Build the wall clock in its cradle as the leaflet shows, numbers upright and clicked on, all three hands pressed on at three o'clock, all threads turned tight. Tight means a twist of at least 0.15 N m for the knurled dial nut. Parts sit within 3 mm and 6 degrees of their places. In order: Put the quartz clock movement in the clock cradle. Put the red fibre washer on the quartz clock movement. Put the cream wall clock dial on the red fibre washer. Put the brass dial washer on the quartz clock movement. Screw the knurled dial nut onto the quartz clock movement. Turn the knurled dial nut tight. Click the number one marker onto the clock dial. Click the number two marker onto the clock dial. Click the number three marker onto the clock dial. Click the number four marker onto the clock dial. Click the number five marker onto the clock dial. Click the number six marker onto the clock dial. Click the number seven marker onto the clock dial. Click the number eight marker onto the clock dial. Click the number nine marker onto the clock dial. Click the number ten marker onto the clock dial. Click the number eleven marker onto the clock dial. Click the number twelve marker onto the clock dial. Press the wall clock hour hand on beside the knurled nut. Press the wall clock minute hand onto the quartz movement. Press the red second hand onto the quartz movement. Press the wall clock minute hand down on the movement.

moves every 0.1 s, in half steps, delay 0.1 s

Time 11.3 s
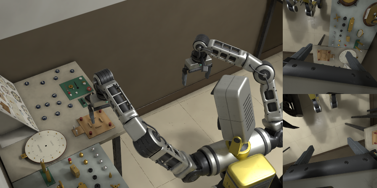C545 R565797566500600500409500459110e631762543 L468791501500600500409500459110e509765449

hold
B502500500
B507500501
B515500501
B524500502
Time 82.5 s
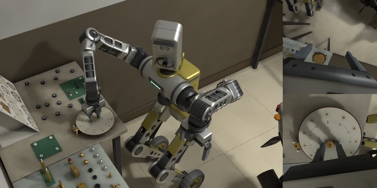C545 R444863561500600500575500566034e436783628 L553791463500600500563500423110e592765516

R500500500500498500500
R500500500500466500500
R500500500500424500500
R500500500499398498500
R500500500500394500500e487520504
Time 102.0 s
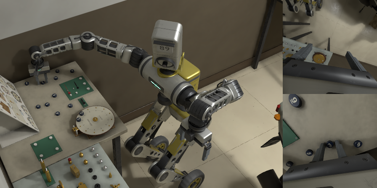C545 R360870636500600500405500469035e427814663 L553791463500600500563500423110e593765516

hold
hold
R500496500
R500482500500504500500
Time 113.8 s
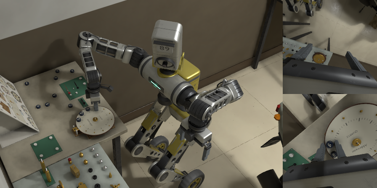C545 R443862582500600500519500402032e426806652 L553791463500600500563500423110e592765516

R454458545500526500500
R427468571500538500503e520508578
R413482586500542500500e526516584
R408494590502544499500
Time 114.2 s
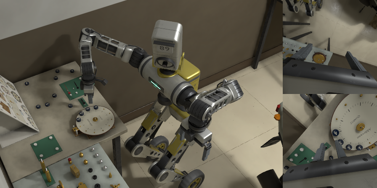C545 R432854593500600499498499400035e430807667 L553790463500600500563500423110e593765516

R409500592502544499500
R409502592500544500500
R407502593501544502500
R407500593503546501500
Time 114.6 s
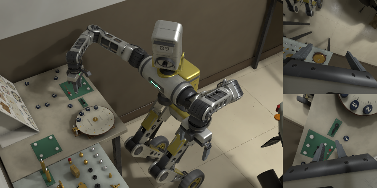C545 R414853610500600499470499405035e435812678 L553791463500600500563500423110e592765516

R407500593503546501500
R406502591501544502500
R406506591501544502500e507498508
R411518587502544499500e500498500
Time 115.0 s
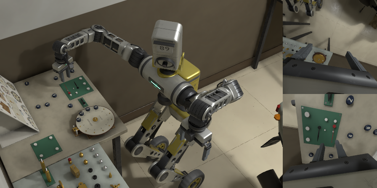C545 R394853629500600499440500420035e438816684 L553791463500600500563500423110e592765516

R419536578501542502500e497504497
R441550556501532502500
R469548527501520502500
R489534506
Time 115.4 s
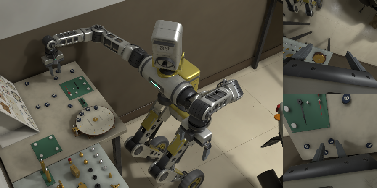C545 R378860646501600499419500441035e438817684 L553791463500600500563500423110e593765516

R497516499503502501500
hold
hold
hold
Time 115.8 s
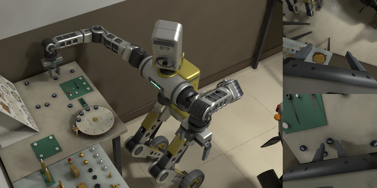C545 R377865646500600500417500444035e438818684 L553791463500600500563500423110e593765516

R499510498498504501500
R500522500498506501500
R500528500500504500500
R502524499
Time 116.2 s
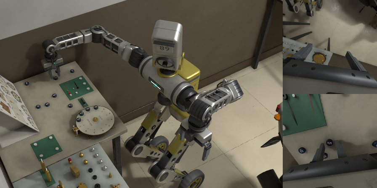C545 R377868646500600500416500446035e438818684 L553791463500600500563500423110e592765516

R500514500
R501506502500500500465
hold
R500500500
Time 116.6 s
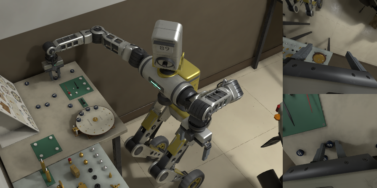C545 R377870646500600500416500446023e438819685 L553791463500600500563500423110e592765516

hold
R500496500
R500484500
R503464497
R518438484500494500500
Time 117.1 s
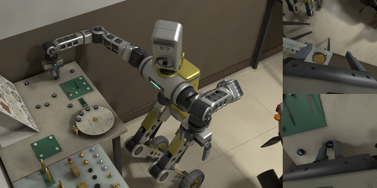C545 R377869646500600500416500446022e438819685 L553791463500600500563500423110e593765516

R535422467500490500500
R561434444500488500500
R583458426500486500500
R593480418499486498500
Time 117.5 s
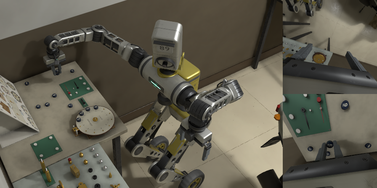C545 R384855639499600500419499442023e438817685 L553791463500600500563500423110e592765516

R597494417499486498500
R598502414499486498500e490486484
R599502412499486498500e486480477
R599500412499488498500e480476465
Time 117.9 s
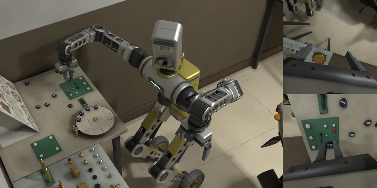C545 R405853622499600500426499433022e438816684 L553791463500600500563500423110e592765516

R597502412499488498500e476472455
R597502412499486498500e473468446
R598502414499486498500e473464433
R598502414499486498500e474462422
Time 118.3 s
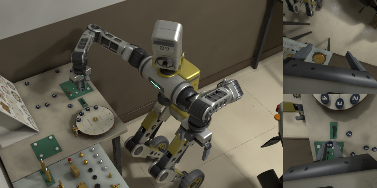C545 R425852604499600500432500426022e433809674 L553791463500600500563500423110e593765516

R597504412499486498500e476460411
R594512416499486498500e480464403
R585520425497488499500e486474410
R556528452497492499500
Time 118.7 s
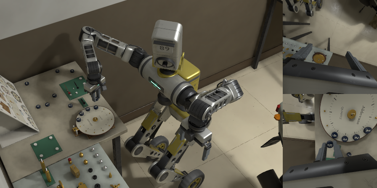C545 R448854584499600501441500419022e428800651 L553791463500600500563500423110e593765516

R526532477
R508522491
R501508497499500498500
hold
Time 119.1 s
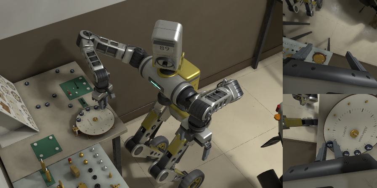C545 R453859580500600500443500418022e427801647 L553791463500600500563500423110e593765516

hold
R500508500500498500500
R499514498
R500516500
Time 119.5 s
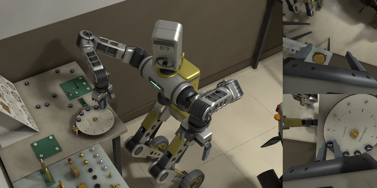C545 R453859580500600500444500417022e427801647 L553791463500600500563500423110e593765516

R500516500
R497524499502500499500
R493530498
R493528498
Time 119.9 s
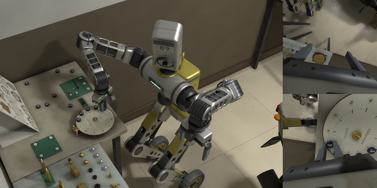C545 R453863580500600500444500417022e426803646 L553790463500600500563500423110e593765516

R493524498
R497510497
R499498498500500500500
R499496498
